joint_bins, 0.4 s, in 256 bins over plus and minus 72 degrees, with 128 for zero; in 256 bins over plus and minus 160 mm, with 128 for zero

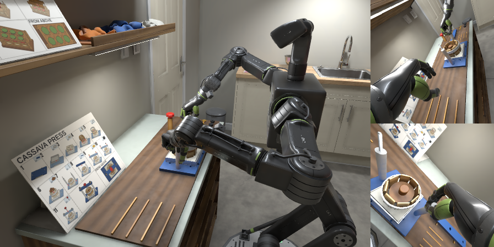R joints 111 41 -116 122 60 -57 78, 464 -99 168, -1 2 -100, 96 26 0, 0, tips 25 40 121, 24 50 124, 6 61 125, -10 43 56, -22 42 51. L joints 123 95 -114 114 124 -58 -43, 392 332 237, 14 -21 -97, -56 79 -26, 35, tips 15 -22 124, 24 -72 125, 6 -72 125, -10 -40 66, -21 -39 60. Torso joints 432. Base. Camera 161 1078 699, 25 -88 -40, -96 -27 0

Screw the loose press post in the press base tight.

128 128 128 129 127 124 133 1 125 129 128 127 126 128 128 130 131 128 128 128 128 128 128 128 128 128 128 128 128 128 95 128 128 128 128 128 128 128 128 128 128 128 128 128 128 128 128 128 128 128
